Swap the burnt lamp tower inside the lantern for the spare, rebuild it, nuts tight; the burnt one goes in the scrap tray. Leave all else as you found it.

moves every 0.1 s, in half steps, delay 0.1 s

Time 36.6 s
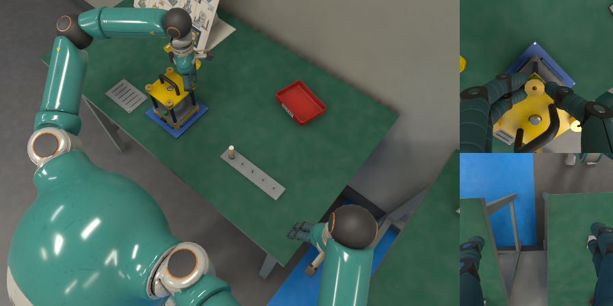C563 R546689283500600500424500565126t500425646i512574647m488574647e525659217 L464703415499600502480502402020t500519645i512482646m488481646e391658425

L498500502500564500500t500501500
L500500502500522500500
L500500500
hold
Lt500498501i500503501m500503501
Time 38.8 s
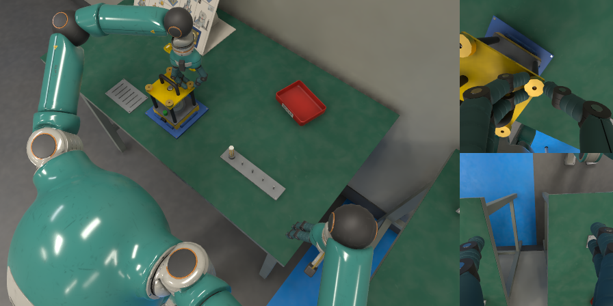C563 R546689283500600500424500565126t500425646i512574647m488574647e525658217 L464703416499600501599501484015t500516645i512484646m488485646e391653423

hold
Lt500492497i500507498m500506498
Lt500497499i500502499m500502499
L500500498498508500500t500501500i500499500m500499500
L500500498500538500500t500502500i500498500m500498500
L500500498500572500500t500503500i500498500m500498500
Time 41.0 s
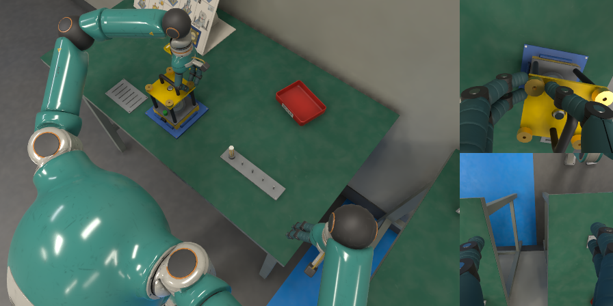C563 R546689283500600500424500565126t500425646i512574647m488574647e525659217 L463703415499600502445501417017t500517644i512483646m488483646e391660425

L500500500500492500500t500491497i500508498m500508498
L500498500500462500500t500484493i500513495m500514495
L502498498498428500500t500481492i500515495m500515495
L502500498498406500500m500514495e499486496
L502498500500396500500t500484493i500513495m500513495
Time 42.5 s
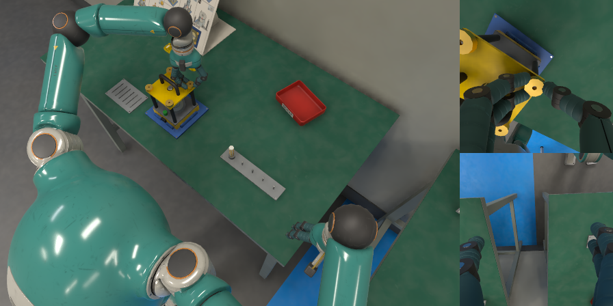C563 R546689283500600500424500565126t500425646i512574647m488574647e525659217 L464703416499600501599501484013t500516644i512485646m488485646e390654423

Lt500491497i500507498m500507498
Lt500497499i500502499m500502499
L500500498500506500500t500501500i500499500m500499500
L500500498500538500500t500502500i500498500m500498500e502496498
L500500498500572500500t500502500i500498500m500498500
L500500500500594500500
L500502500500604500500
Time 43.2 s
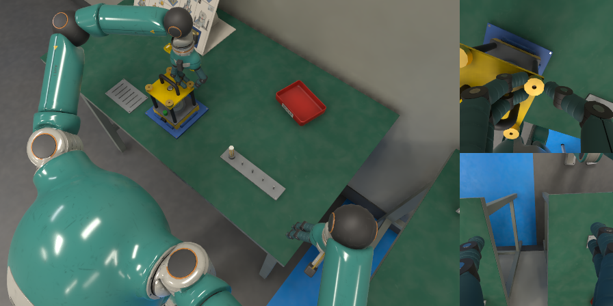C563 R546689283500600500424500565126t500425646i512574647m488574647e525659217 L464703415499600501581501441020t500519645i512481646m488482646e391655423

L498500500500610500500e499510504
L498500500502610500500
L498498500502610498500
L498502500500608500500e497510504
L498500500500610500500
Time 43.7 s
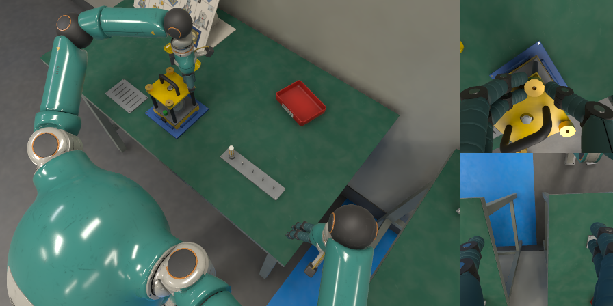C563 R546689283500600500424500565126t500425646i512574647m488574647e525658217 L464703415499600502491502400020t500519645i512482646m488482646e391658424

L498500500500602500500i500499500m500499500
L498500500500564500500
L500500500
hold
Lt500502500m500499500
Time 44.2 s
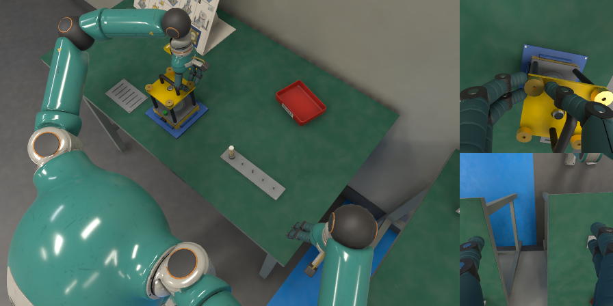C563 R546689283500600500424500565126t500425646i512574647m488574647e525658217 L463703415499600502445501417021t500519645i512481646m488481646e391660425

Lt500498501i500503501m500503501
Lt500495499i500505499m500505499
Lt500499501i500502500m500502500
Lt500494498i500505498m500505498
L500500500500492500500t500487494i500511496m500510496
L500500500500462500500t500482492i500514495m500514495
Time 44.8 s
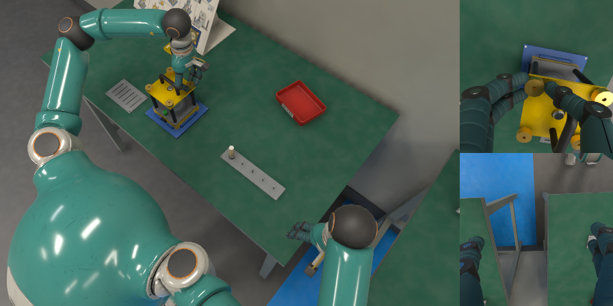C563 R546689283500600500424500565126t500425646i512574647m488574647e525658217 L463703415499600502446501416017t500517645i512483646m488483646e391660425

L502498500500428500500t500484493m500513495e499486496
L502498500500406500500t500484493i500514495m500514495
L502498500500396500500i500513495
L502498500500390500500m500513495
L502498500500390500500i500512496m500512496e499484494
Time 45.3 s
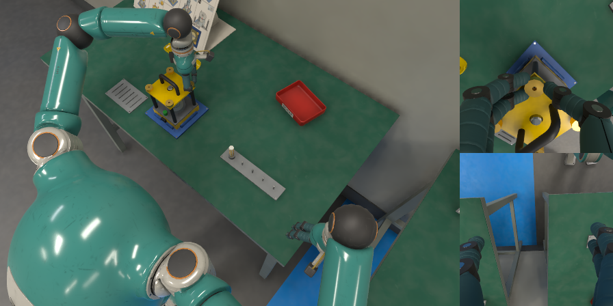C563 R546689283500600500424500565126t500425646i512574647m488574647e525658217 L464703415499600502519502402015t500516644i512484646m488484646e391657424

L502498500498390500500
L502498500498390500500t500485494
L500498502500390500500
L500498500500398500500t500486494i500511496m500511496e497482493
L500498500500436500500
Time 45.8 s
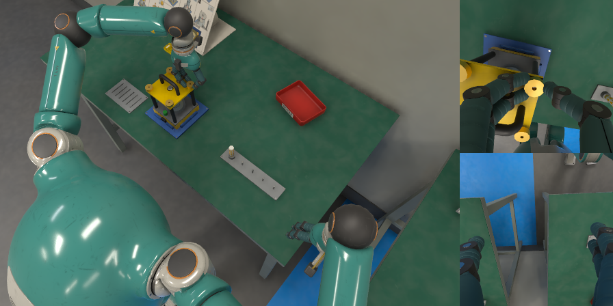C563 R546689283500600500424500565126t500425646i512574647m488574647e525659217 L464703416499600501594501466015t500517645i512484646m488484646e391653423

Lt500487494i500510496m500510496
L500500500500496500500t500487495m500509497
hold
Li500509497
Lt500490497i500507498m500507498
Lt500497499i500502499m500502499
L500498498500508500500t500501500i500499500m500499500
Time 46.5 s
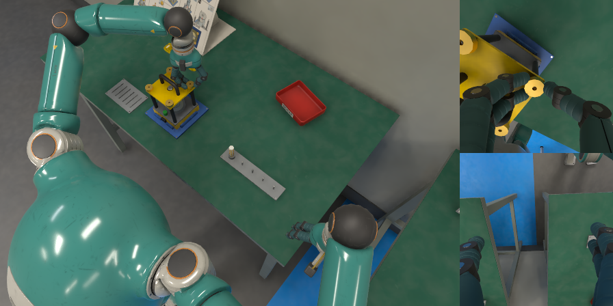C563 R546689283500600500424500565126t500425646i512574647m488574647e525659217 L464703416499600501599501484016t500517645i512484646m488484646e390653423

L500500498500538500500t500502500i500498500m500498500
L500500498500572500500t500502500i500498500m500498500
L500500498500594500500
L498500498500606500500e499510504
L498500500500610500500
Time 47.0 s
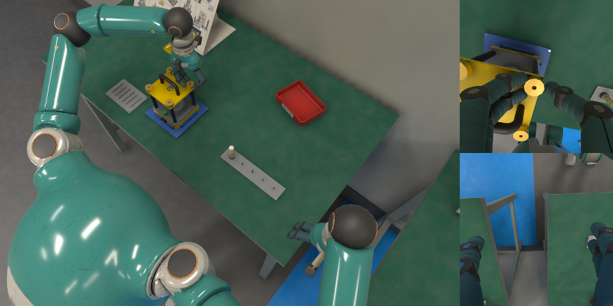C563 R546689283500600500424500565126t500425646i512574647m488574647e525659217 L464703415499600501574501433021t500519645i512481646m488481646e391655424

L498500500500610500500
L498502500500608500500e497510504
L498500500500608498500t500501500m500499500
L498498500500610498500
L498500502502604500500i500499500
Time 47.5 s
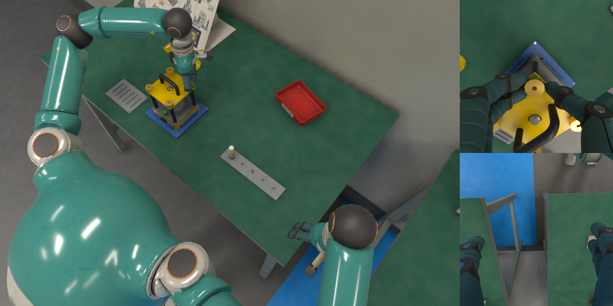C563 R546689283500600500424500565126t500425646i512574647m488574647e525659217 L464703415500600501481501402022t500520645i512481647m488481646e391659425

L500502502502564500500t500501500
L500500500500522500500
hold
hold
Lt500496500i500504500m500504500
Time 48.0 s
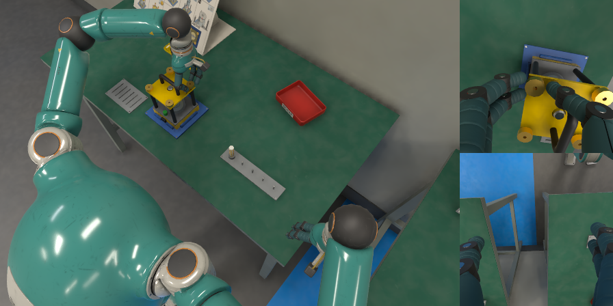C563 R546689283500600500424500565126t500425646i512574647m488574647e525659217 L464703415500600502444501417024t500521645i512480647m488480646e391660425

L498502500t500493498i500505499m500505499
L498502500500498500500t500498500i500503500m500503500e498492498
L500500500500492500500t500493497i500506498m500506498
L502500500500462500500t500486495i500512496m500512496
L502500500500428500500t500482492i500515494m500515494
L502498500500406500500i500513495m500512495
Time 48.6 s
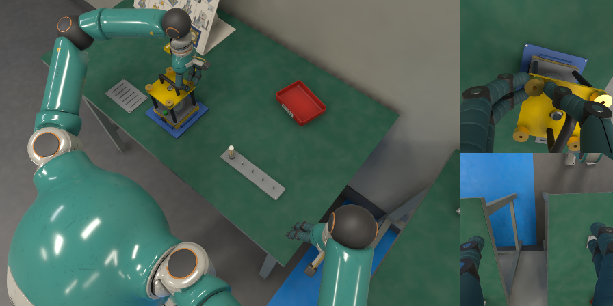C563 R546689283500600500424500565126t500425646i512574647m488574647e525659217 L463703415499600502470502405013t500516644i512485646m488485646e391659425

L502498500500394500500m500512496e501488496
L502498500498390500500t500486494i500511496m500510496
L502498500498390500500t500487495i500510497m500510497e499482494
L502500500500392500500t500488495m500509497
L502498500500390500500i500509497
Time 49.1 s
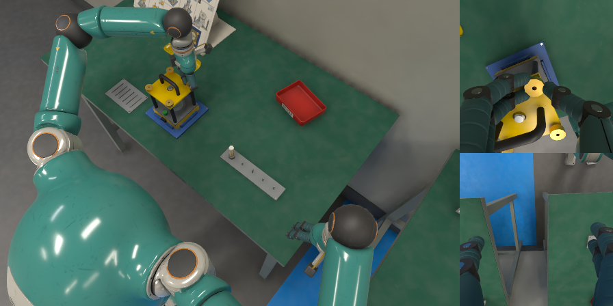C563 R546689283500600500424500565126t500425646i512574647m488574647e525659217 L464703415499600501557501418013t500516644i512485646m488485646e391655423

L502500500500390500500t500489496m500508497
L502500502500396500500t500490496i500508497
L500500500500436500500t500491497m500507498
L500500500i500507498
Lt500492497m500506498
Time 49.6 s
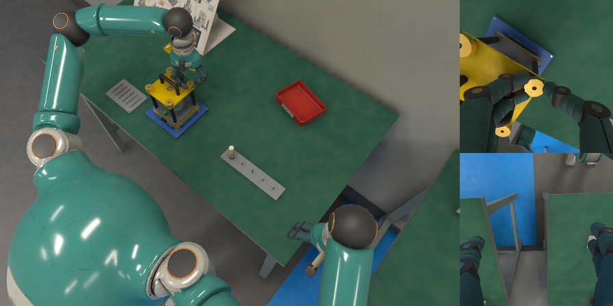C563 R546689283500600500424500565126t500425646i512574647m488574647e525659217 L464703416499600501599501484014t500516645i512485646m488485646e391654423

Li500506498
Lt500495498i500504498m500504498
Lt500498499i500502499m500501499
L500500500498506500500t500501500i500499500m500499500
L500500498500538500500t500502500i500498500m500498500e500500500
L498500498500572500500t500503500i500497500m500497500
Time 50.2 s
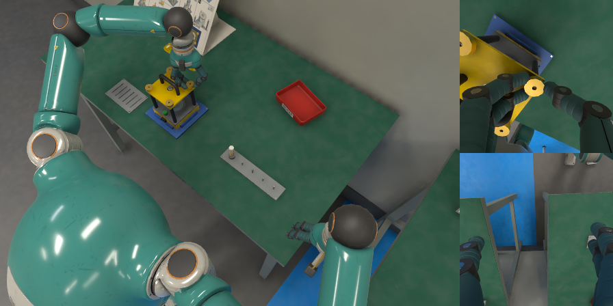C563 R546689283500600500424500565126t500425646i512574647m488574647e525659217 L464703415499600501594501465018t500518645i512482646m488483646e391654423

L498500498500594500500
L500500500500606500500e504508503
L500500500500610500500
L498500500500610500500
L498500500500610498500t500501500m500499500e497510504
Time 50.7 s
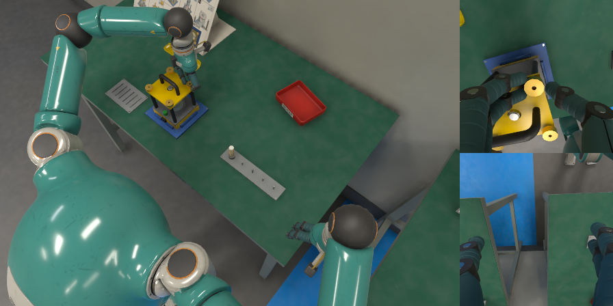C563 R546689283500600500424500565126t500425646i512574647m488574647e525659217 L464703415499600501521501402022t500520645i512481646m488481646e391657424

L498500500500610498500
L496500499502610500500i500499500
L498502500502602500500
L500500502500564500500
Lt500501501e498498500
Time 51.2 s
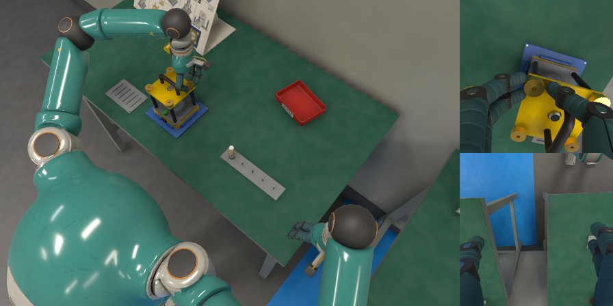C563 R546689283500600500424500565126t500425646i512574647m488574647e525659217 L463703415499600502445501417023t500521645i512480646m488480646e391660425

hold
hold
Lt500496500i500503500m500503500
Lt500496499m500502500
Lt500486495i500510497m500509497
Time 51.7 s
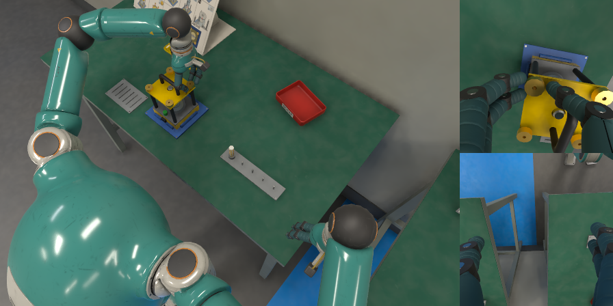C563 R546689283500600500424500565126t500425646i512574647m488574647e525658217 L463703415499600502445501417019t500519645i512482646m488482646e391660425

L500500498500492500500t500498499i500501500m500501500
L500500498500462500500t500489496i500508497m500508498
L502500498500428500500t500480491i500515494m500515495
L502500500500406500500t500476488i500519492m500519492e497486495
L502500500500396500500t500478489i500518493m500518493
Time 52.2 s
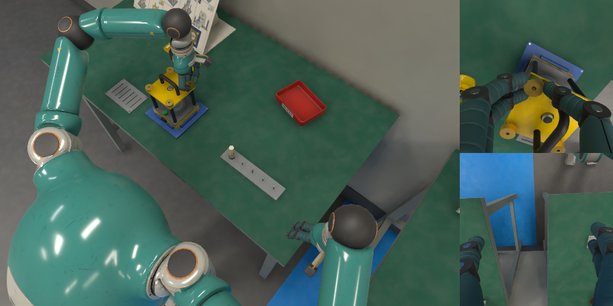C563 R546690283500600500424500565126t500425646i512574647m488574647e525659217 L464703415499600502489502401015t500515644i512484645m488484646e391658424

L502500500500392500500t500479490i500517494m500517493
L502498500498390500500t500480491i500515494m500516494
L502498500498390500500t500481491m500515494e497486495
L502500500500390500500t500482492i500514495
L500500500500392500500t500483492i500513495m500514495
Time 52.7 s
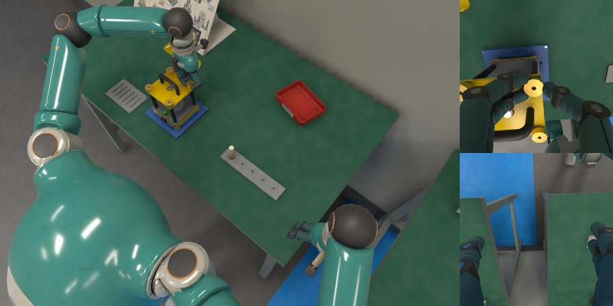C563 R546689283500600500424500565126t500425646i512574647m488574647e525659217 L464703415499600501585501447014t500515644i512484646m488484646e391655423

L500500502500398500500t500483493
L500500502500434500500t500484493m500513495
Li500512496
hold
Li500511496
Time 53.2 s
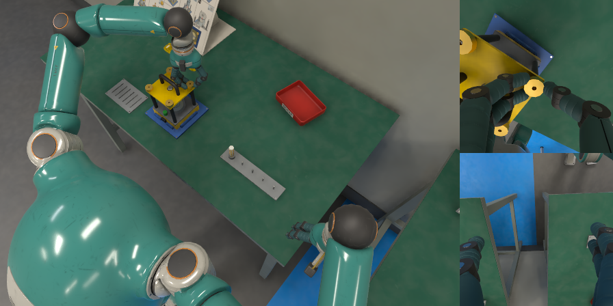C563 R546689283500600500424500565126t500425646i512574647m488574647e525659217 L464703416499600501599501484015t500516644i512484646m488484646e391654423

Lt500488495i500509497m500509497
Lt500496499i500503499m500503499
L500500500500506500500t500501500i500499500m500499500e500494498
L500500498500538500500t500502500i500498500m500498500e500500500
L498500498500572500500i500498500
L498500498500594500500m500499500
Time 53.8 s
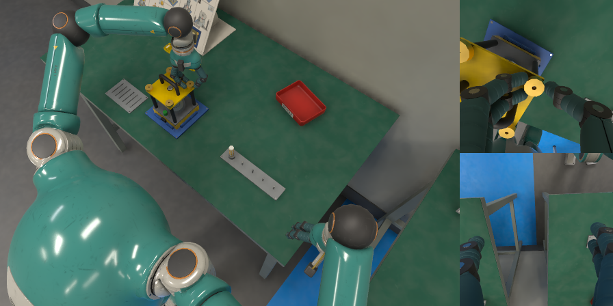C563 R546690283500600500424500565126t500425646i512574647m488574647e525659217 L464703415499600501590501457020t500518645i512481646m488482646e391655423

L500500498500606500500e504508503
L500500500500608500500
L498500500500608500500
L498500500500610500500m500501500e497510504
L498500500500610500500
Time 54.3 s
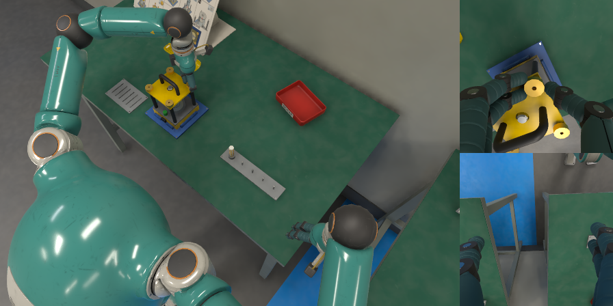C563 R546689283500600500424500565126t500425646i512574647m488574647e525659217 L464703415499600501501501400020t500518645i512481646m488481646e391658424

L498500500500610498500t500501500m500499500
L498502500500602498500m500499500e497510504
L498500502502564500500t500501500
L500498500502522500500
L500500500500504500500m500501500
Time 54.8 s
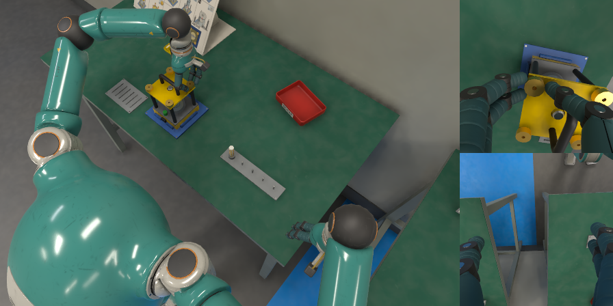C563 R546689283500600500424500565126t500425646i512574647m488574647e525658217 L463703415499600502444501417021t500519645i512481646m488481646e391659425

L500500500t500501500m500500501
Li500499500
Lt500497501i500503501m500503501
Lt500497499i500502500m500503499
L500500500500498500500t500487495i500510497m500510496
Lt500497499i500502499m500503499
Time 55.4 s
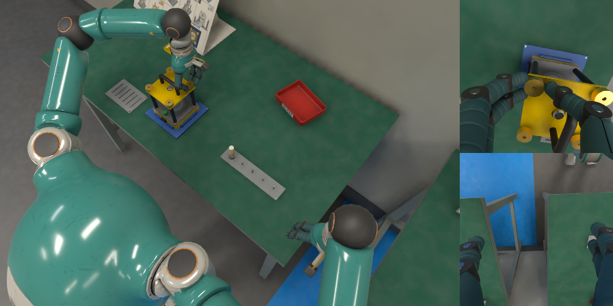C563 R546689283500600500424500565126t500425646i512574647m488574647e525658217 L463703415499600502445501417016t500517644i512483646m488483646e391659425

L500500500500492500500t500492498i500507498m500508498
L502498500500462500500t500485494i500512496m500513496
L502498500500428500500t500480491i500516494m500517494
L502498500500406500500t500482492i500513495m500514495
L502498500498396500500t500485493i500511496m500512495e497486495
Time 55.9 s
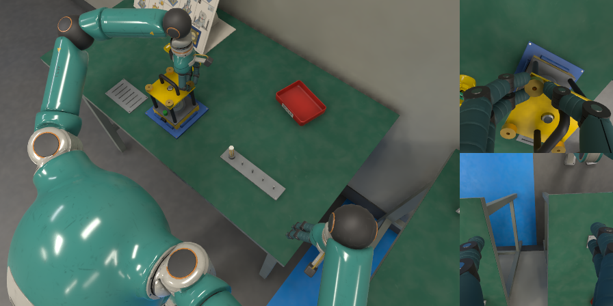C563 R546689283500600500424500565126t500425646i512574647m488574647e525659217 L464703415499600502499502400013t500515644i512485646m488485646e391659425

L502500500498392500500t500487495i500509497m500510497
L502498500500392500500t500490496i500507498m500508497
L502500500500390500500t500491497i500506498m500507498e503484494
L502500500500390500500t500492497i500505498m500506498
L502500500500388500500t500493498m500506498
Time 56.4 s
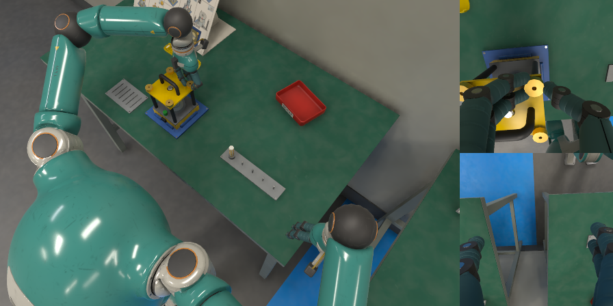C563 R546689283500600500424500565126t500425646i512574647m488574647e525658217 L464703416499600501585501448014t500516645i512484646m488485646e391655423

L502500500498398500500t500494498i500504499m500505498
L500500500498436500500t500495498
L500500500i500504499m500504498
Lt500496499i500503499m500504499
hold
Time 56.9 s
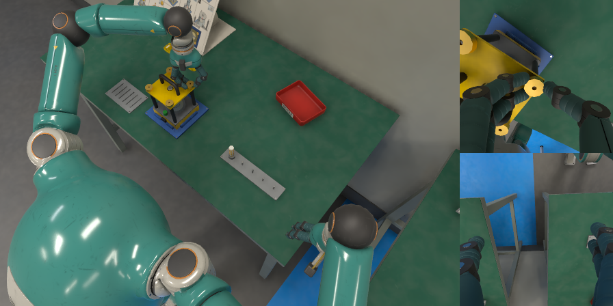C563 R546689283500600500424500565126t500425646i512574647m488574647e525658217 L464703416500600501599501484015t500516645i512484646m488484646e390654423

Lt500496499m500503499
Lt500499500i500501500m500501500
L500500500500506500500t500501500i500499500m500499500
L500500498500538500500t500502500i500498500m500498500e504498499
L500500498502572500500t500503500i500497500m500497500
L498500498502594500500
L498502500500604500500
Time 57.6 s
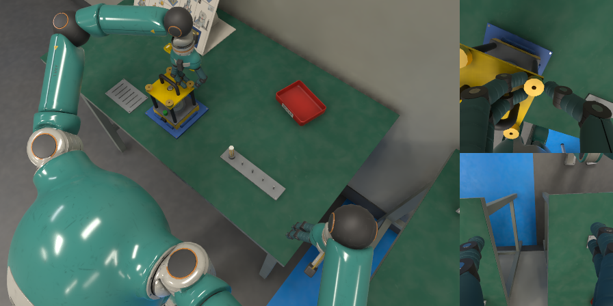C563 R546689283500600500424500565126t500425646i512574647m488574647e525659217 L464703415499600501581502441021t500519645i512481647m488481647e391655423

L498500500500610500500e499510504
L498500500500610500500
L498500500500610500500t500501500
L498502500500610500500m500499500e500506502
L498500500500610500500t500501500
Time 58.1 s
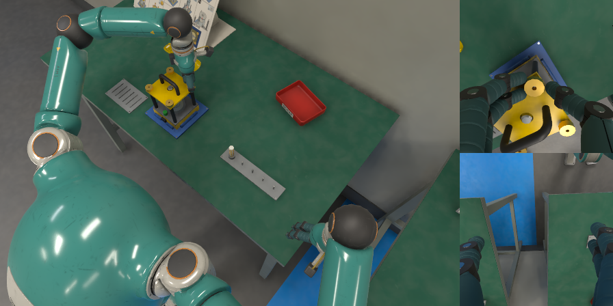C563 R546690283500600500424500565126t500425646i512574647m488574647e525659217 L464703415499600501490501401023t500520646i512480647m488480647e391658424

L498498500500600498500t500501500
L500500500500564500500
L500500502500524500500
hold
hold
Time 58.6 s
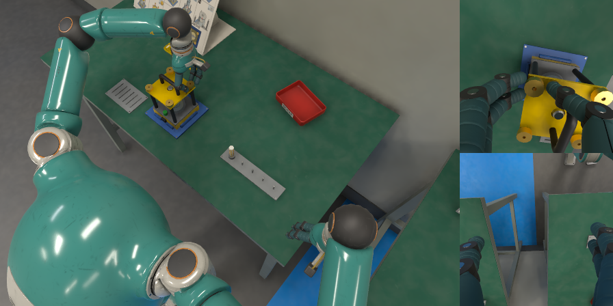C563 R546689283500600500424500565126t500425646i512574647m488574647e525659217 L463703415499600501444501417024t500521646i512480647m488480647e391660425

Lt500496500i500504500m500504500
L500502500500498500500t500493497i500505498m500506498
Lt500497500i500503500m500503500
L500500500500492500500t500493497i500505498m500506498
L500500500500462500500t500485494i500511496m500512496
L500500500500428500500t500477489i500518493m500519492
